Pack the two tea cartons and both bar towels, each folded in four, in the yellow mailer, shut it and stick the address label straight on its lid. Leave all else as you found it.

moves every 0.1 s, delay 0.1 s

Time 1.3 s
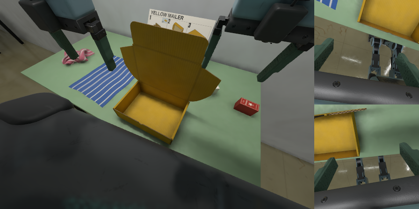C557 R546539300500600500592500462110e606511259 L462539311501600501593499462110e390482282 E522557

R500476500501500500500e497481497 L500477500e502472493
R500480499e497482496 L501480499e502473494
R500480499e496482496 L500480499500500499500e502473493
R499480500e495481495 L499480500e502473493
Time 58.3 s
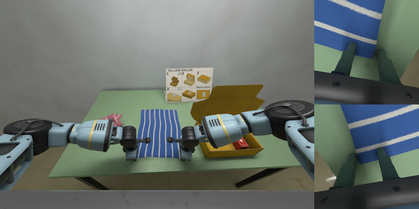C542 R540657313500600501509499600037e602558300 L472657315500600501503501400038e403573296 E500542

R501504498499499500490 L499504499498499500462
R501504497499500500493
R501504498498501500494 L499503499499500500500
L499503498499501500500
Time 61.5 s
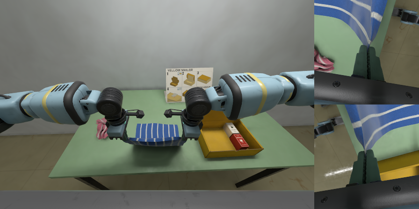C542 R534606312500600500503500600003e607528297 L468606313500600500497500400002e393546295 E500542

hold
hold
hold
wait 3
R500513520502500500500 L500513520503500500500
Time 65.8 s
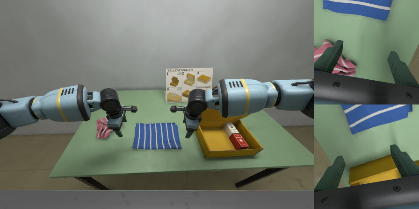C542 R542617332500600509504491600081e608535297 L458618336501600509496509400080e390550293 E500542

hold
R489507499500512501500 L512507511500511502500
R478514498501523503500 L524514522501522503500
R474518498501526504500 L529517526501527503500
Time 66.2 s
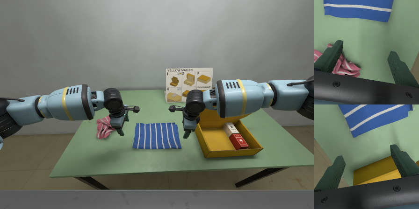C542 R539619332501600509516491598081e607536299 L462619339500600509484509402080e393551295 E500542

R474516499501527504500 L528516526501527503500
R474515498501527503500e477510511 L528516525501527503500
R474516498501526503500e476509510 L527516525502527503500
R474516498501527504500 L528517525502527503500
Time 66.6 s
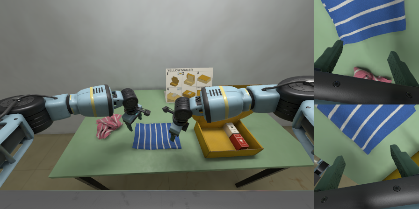C542 R529625330500599510550491586081e597541303 L472625348499600510450508414080e408554303 E500542

R474516498501527504500 L528516526502526503500
R474517498501527503500 L528516526501526503500
R474517498501527503500 L528516526501527503500e543508507
R474516498501526504500 L528516525502527503500
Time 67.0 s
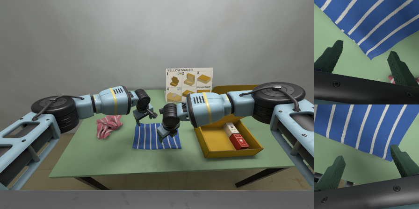C542 R516634329500599512583493555081e587547307 L486634361499599512417506444080e425559307 E500542

R475518499501526504500e476516503 L528518524502527503500
R476526502501527504500e474520501 L526525515501527503500
R479534504501526504500e474527499 L523532506501526503500
R484535505501520503500e479527498 L516534499501520502500
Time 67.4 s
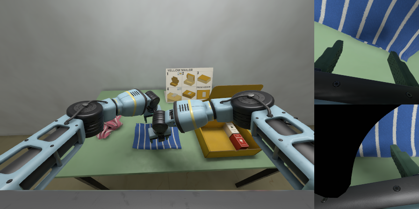C542 R506644330500599513598498518081e576555308 L498643368500599513402502482080e446564307 E500542

R489531505500514502500 L511530497501514502500
R495524503500507501500 L505524498501507501500
R499517501 L502518499
R501509500 L499510500500500500500
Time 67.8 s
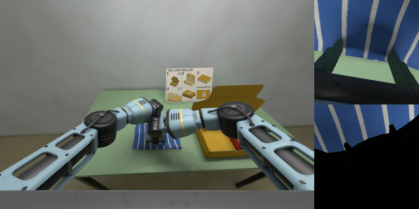C542 R502656331500599514600500500081e568565307 L502655367500599514400500499080e456572303 E500542

R500503500
hold
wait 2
R500502500500500500490 L500503500500500500484
R500502500500499500490 L500503500500499500490
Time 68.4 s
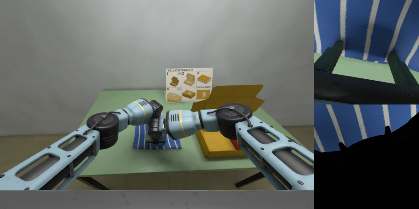C542 R502657332500599514600500500081e568567307 L502656368500599514400500500080e458574303 E500542

R500502500500499500490 L500503500500499500490
R501502500500499500490 L499503500500499500490
R501502500500499500490 L499502500500499500490
R501502500500499500490 L499502500500499500490
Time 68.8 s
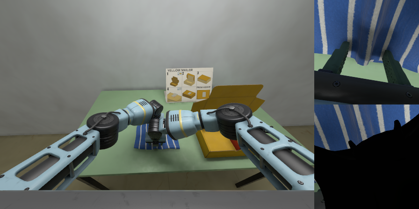C542 R501657331500599514600500501061e568567307 L502656368500599514400500499057e458574303 E500542

R501502501500499500490 L500502500500499500490
R501502501500499500490 L500502500500499500490
R501502500500500500490 L500502500500499500490
R500501500500500500490 L499502500500500500490
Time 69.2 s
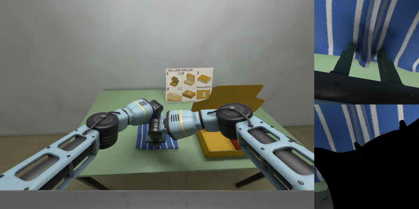C542 R502657331500599514600500502041e568567306 L502656367500599514400500498040e458574303 E500542

R500501500499500500490 L499502500500501500490
R500501500500501500490 L499501501500501500490
R501501500500501500490 L499501501500500500490
R501500500500501500490 L499500500500500500491
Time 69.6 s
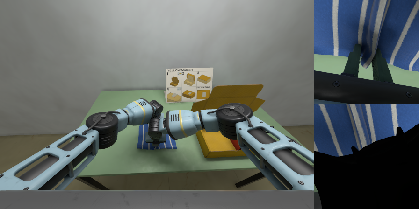C542 R502657331500599514600500502022e568567306 L502656367500599514400500499021e457574303 E500542

R501494500500500500493 L499494500500500500491
R500487500500500500494 L499488500500500500495
R500483501 L500483501
R500485500 L500485500
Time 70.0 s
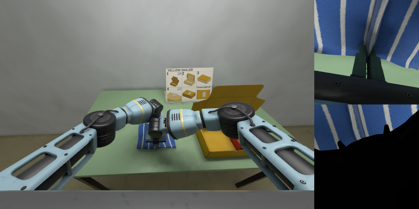C542 R502655331500599514600500501004e569565306 L502654367500599514400500499004e455572304 E500542

R500491499 L500491500
L500498499499501500500
R500500500 L500500499499501500490
hold
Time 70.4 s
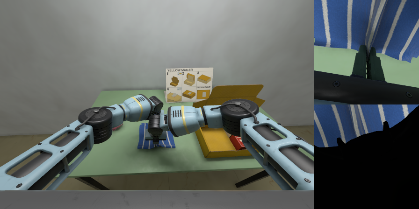C542 R502650331500599514600500501004e570563307 L502649367500599514400500499004e453570305 E500542

hold
hold
R500501500 L500502500
R500502500 L500502501
hold
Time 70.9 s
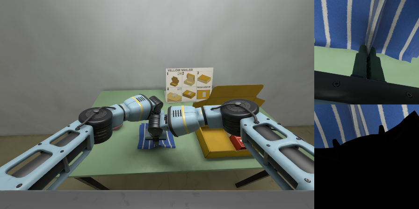C542 R502650331500599514600500501004e570563307 L502649367500599514400500500003e453570305 E500542

hold
hold
R500477500e503483503 L500479500
R500454500e507469505 L500457500e481472510
R500445500e509466503 L499446500501499500500e480465509
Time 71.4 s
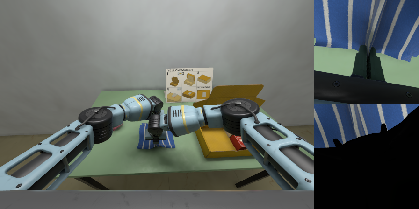C542 R502647331500599514600500501004e571560307 L502646367500599514400500500003e452568305 E500542

R501451497499499499500e508471502 L499453495500498500500
R503456497500495498500e506473501 L498457493501495498500
R505465496502490496500e506476500 L496465488501490496500
R507474495503485495500e505479499 L495474482502485495500
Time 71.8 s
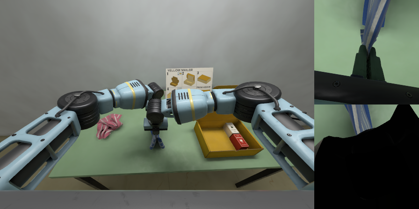C542 R502625331501599515600499504004e574547309 L501625366501599516400501496003e442555309 E500542

R509481493504481493500 L494482476503481493500
R511486492504478492500 L493486474504478492500
R512488492504477492500 L493488472504477492500
R512488492505477492500 L493488472504477492500
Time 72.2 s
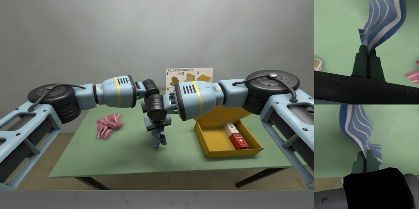C542 R505616329504598520596490526004e577539308 L499616358505598520404510474003e428549309 E500542

R511488492505477491500 L492488472504476492500
R511488491505477491500 L492488472504476492500
R511488492505477492500e506482496 L492489472504476492500
R510488492504478492500 L492488473504476492500
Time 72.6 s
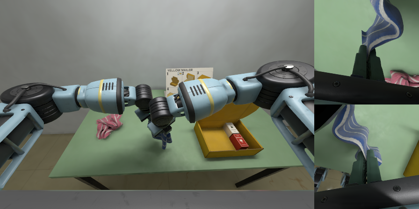C542 R511610325508595531576474560004e580532307 L495610345508595531424526441003e417547306 E500542

R510488492504478492500 L492488473504476492500e487496496
R510488491504477492500 L491488472504477492500
R511488492505477492500 L491489472504477493500
R510488492505477491500 L491488472505476492500
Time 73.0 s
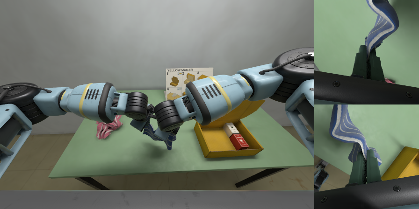C542 R516604321506592539548463580004e584525305 L491605332507591540452538421003e410546304 E500542

R510488491505477491500 L491488473505476492500
R509488491505477492500e510482491 L491488473504476492500
R509489492504479493500 L491489474504478493500
R506493495502487495500 L495493484503486496500
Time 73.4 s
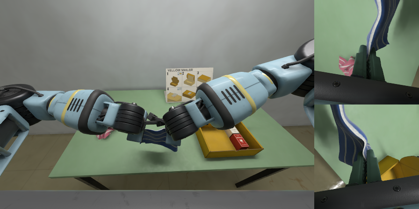C542 R520600317503588547517453587004e588518302 L488600322503588547483547413003e409546303 E500542

hold
L499501500499499500500
hold
hold
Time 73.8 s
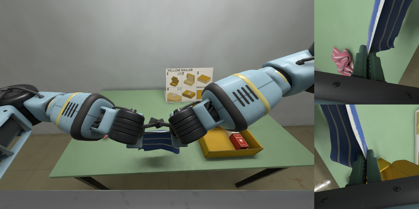C542 R521598316500587550500450587004e590516300 L486598316500587550500550413003e410547304 E500542

hold
hold
B500499500
B499496500
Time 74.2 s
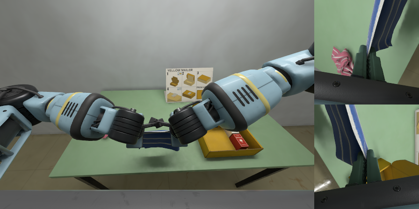C542 R521598316500587550500450587004e590516300 L486598316500587550500550413003e410547304 E500542

B499493501
B499489501
B498486501
B497484501
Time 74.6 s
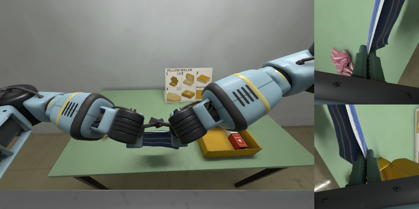C542 R522597316500587550500450587004e590516301 L486598316500587550500550413003e410547304 E500542

B497482501
B497479502
B497476502
B496473502
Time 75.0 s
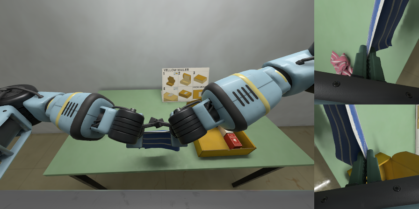C542 R522597316500587550500450587004e591516301 L486598316500587550500550413003e410547304 E500542

B496471502
B495470502
B495468502
B495466503
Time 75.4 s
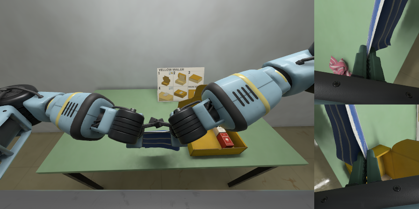C542 R521598316500587550500450587004e592516300 L486598316500587550500550413003e411547304 E500542

B495465503
B495463503
B495462503
B494462503
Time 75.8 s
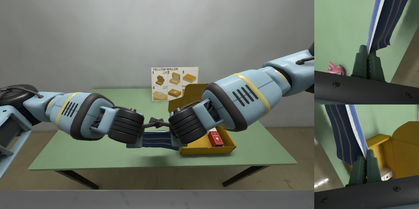C542 R521598316500587550500450587004e590516300 L486598316500587550500550413003e410547304 E500542

B494461503
B494461503
B494461503
B494461503
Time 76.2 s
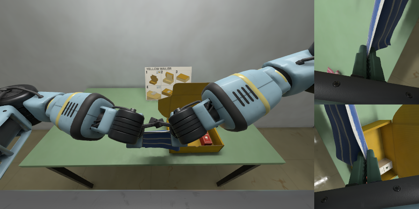C542 R522598316500587550500450587004e592516300 L486598316500587550500550413003e412547304 E500542

B495461503
B495462503
B494463503
B494464503
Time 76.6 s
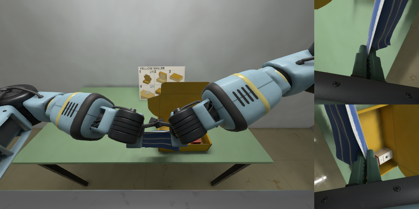C542 R521598316500587550500450587004e590516300 L486598316500587550500550413003e410547304 E500542

B495466502
B495467502
B496469502
B496471502
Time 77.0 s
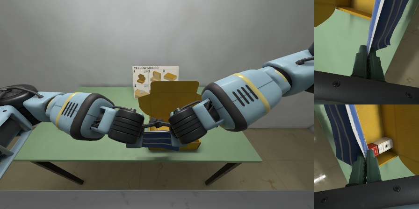C542 R521598316500587550500450587004e590516301 L486598316500587550500550413003e410547304 E500542

B496473502
B496475502
B497478502
B497480502
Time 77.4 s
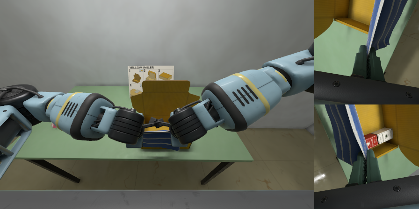C542 R521598316500587550500450587004e590516301 L486598316500587550500550413003e410547304 E500542

L499500501 B497483501
B498486501
B499489501
B499492501
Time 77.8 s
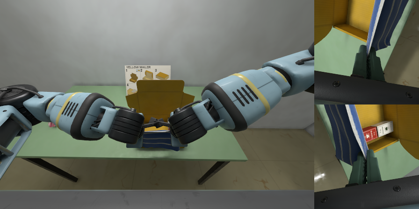C542 R521598316500587550500450587004e590516301 L486598316500587550500550413003e409547304 E500542

B499495500
hold
hold
hold
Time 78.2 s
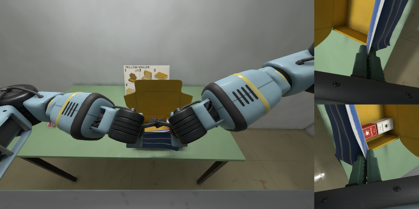C542 R521598316500587550500450587004e590516301 L486598316500587550500550413003e410547304 E500542

hold
hold
hold
R500500500 L500500500
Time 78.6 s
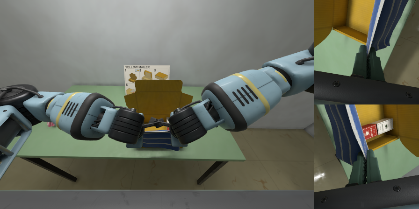C542 R522598316500587550500450587004e590516300 L486598316500587550500550413003e410547304 E500542

hold
hold
hold
hold
hold
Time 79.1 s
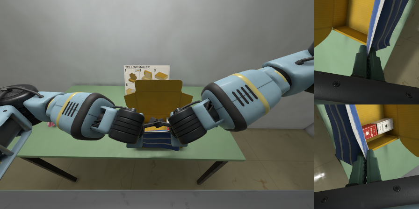C542 R521598316500587550500450587004e590516300 L486598316500587550500550413003e410547304 E500542

R493522503496500500500 L492522503496500500500
R487544507491501500500 L485544507491501500500
R484552510489501500500 L482552511489501500500
R485547513490501500500e483531511 L483547513490501500500
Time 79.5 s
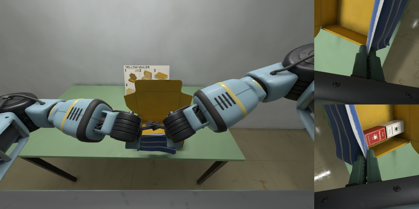C542 R518610318500591542501458591004e587523304 L482610319500591542499542409003e406552302 E500542

R491538519491500500500e488524507 L489538519491500500500
R495527527492500500500e494519504 L493528527492500500500
R499519535493500500500e497515502 L497519535492500500500
R501514540493500500500e497513502 L499515539493500500500
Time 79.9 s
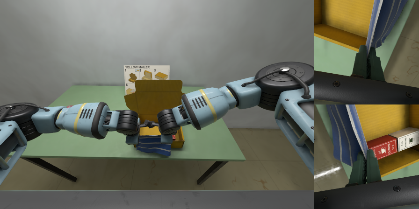C542 R514624328501595530502470595004e582534307 L478625328500595530498530405003e402559299 E500542

R502512542e495513502 L500512542496500500500
R502512542498500500500e492514502 L500512542498500500500
R502512542e490515502 L499512542500500500500
R502514541502500500500e488516502 L499514542502500500500
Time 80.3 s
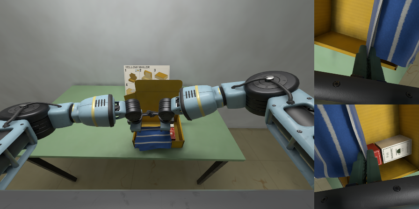C542 R514630346500597524501476597004e579540308 L479630346501597524498524403003e408561302 E500542

R502518540505500500500e487518502 L499518540505500500500
R502520538508501499500e486519501 L499521537508500500500
R502525530509500499500e487520500 L499526529509499500500
R502527522508500500500e489520499 L499528522508499500500
